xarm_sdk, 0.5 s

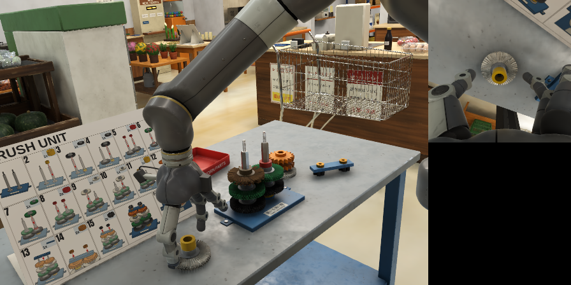R 401 528 847, 0 0 -100, 60 -80 0, 102, tips 0 -63 176, 30 124 158, 0 62 178, -30 123 158. Base. Camera -225 771 1306, 83 -43 -35, -49 -87 -9
arm.set_servo_cartesian([401.3, 527.8, 846.6, -179.8, 0.0, 37.0])
arm.set_gripper_position(567)
arm.move_thumb(0.0, -63.4, 175.8)
arm.move_index(30.3, 123.7, 157.7)
arm.move_middle(0.0, 61.5, 178.3)
arm.move_ring(-30.3, 123.4, 158.3)
base.move(0.0, 0.0, 0.0)

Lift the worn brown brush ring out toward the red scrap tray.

arm.set_servo_cartesian([401.3, 528.1, 862.8, -179.8, 0.0, 37.0])
arm.set_gripper_position(571)
arm.move_thumb(0.0, -64.0, 175.7)
arm.move_middle(0.0, 61.7, 178.0)
arm.move_ring(-30.3, 124.3, 157.3)
base.move(0.2, 0.0, 0.0)
